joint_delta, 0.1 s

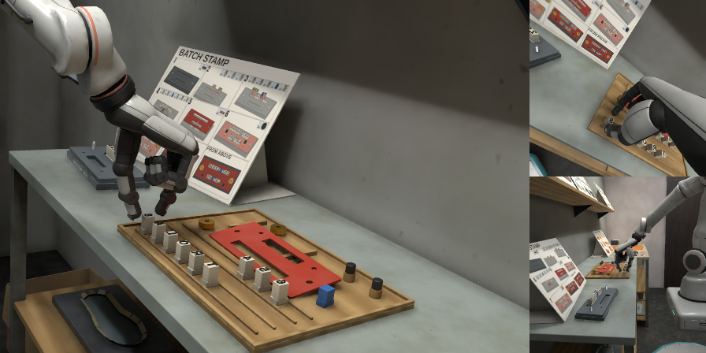R joints 43 -13 136 33 42 -87, 431 -204 56, 0 -1 -100, 100 0 0, 9, tips 29 43 177, 30 90 178, 7 58 91, -14 53 83, -30 53 77. Torso joints 365. Base. Camera 15 -1037 388, 58 76 -27, 81 -58 12

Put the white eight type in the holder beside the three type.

R504510514538479471501t500500500m500500500r500500500l501500501 B500500500
